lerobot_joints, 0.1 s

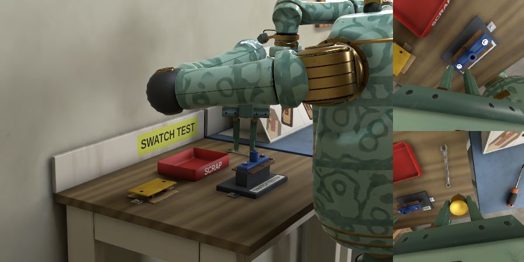R joints 122 64 -105 121 -113 110 -160, 406 -287 1061, 1 1 -100, 0 -100 -1, 37. L joints 86 16 -83 117 123 -122 -98, 355 16 974, 1 0 -100, -86 -51 -1, 26. Torso joints 323. Base. Camera -387 1345 1387, 54 -81 -24, -83 -56 1
{"right_j1.pos": 121.5, "right_j2.pos": 64.1, "right_j3.pos": -104.9, "right_j4.pos": 121.2, "right_j5.pos": -113.1, "right_j6.pos": 109.6, "right_j7.pos": -159.6, "right_grip.pos": 34, "left_j1.pos": 86.4, "left_j2.pos": 16.4, "left_j3.pos": -83.1, "left_j4.pos": 116.8, "left_j5.pos": 123.4, "left_j6.pos": -121.7, "left_j7.pos": -98.3, "left_grip.pos": 23, "t1.pos": 322.6, "forward.pos": 0.0, "left.pos": 0.0, "turn_left.pos": 0.0}

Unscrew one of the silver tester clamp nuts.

{"right_j1.pos": 121.6, "right_j2.pos": 64.1, "right_j3.pos": -104.8, "right_j4.pos": 121.2, "right_j5.pos": -113.1, "right_j6.pos": 109.7, "right_j7.pos": -159.6, "right_grip.pos": 29, "left_j1.pos": 86.1, "left_j2.pos": 16.6, "left_j3.pos": -83.2, "left_j4.pos": 117.1, "left_j5.pos": 123.0, "left_j6.pos": -121.6, "left_j7.pos": -98.3, "left_grip.pos": 23, "t1.pos": 322.7, "forward.pos": -0.1, "left.pos": 0.0, "turn_left.pos": 0.0}
